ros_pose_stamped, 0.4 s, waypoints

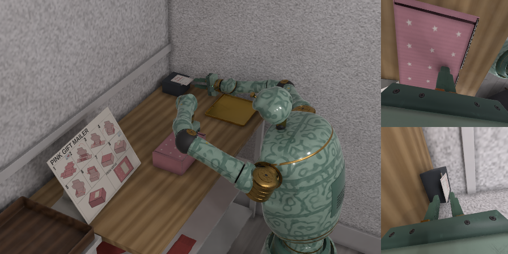R 794 -507 884, 99 -2 -17, 17 0 99, 25. L 578 -3 890, 0 0 -100, -100 1 0, 0. Base. Camera -323 1626 2276, 39 -72 -57, -88 -48 1
right_pose: {position: {x: 0.7944, y: -0.5068, z: 0.8836}, orientation: {x: 0.544, y: 0.535, z: 0.453, w: 0.461}}
right_gripper: {position: 0.0247}
left_pose: {position: {x: 0.5776, y: -0.0031, z: 0.8903}, orientation: {x: 0.703, y: -0.711, z: 0.003, w: 0.001}}
left_gripper: {position: 0.0000}
base: {forward: 0.0000, left: 0.0000, turn_left: 0.000}

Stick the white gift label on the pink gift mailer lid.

right_pose: {position: {x: 0.8344, y: -0.5069, z: 0.8805}, orientation: {x: 0.546, y: 0.535, z: 0.452, w: 0.459}}
right_gripper: {position: 0.0127}
left_pose: {position: {x: 0.6167, y: -0.0147, z: 0.9395}, orientation: {x: 0.703, y: -0.712, z: 0.002, w: 0.002}}
left_gripper: {position: 0.0001}
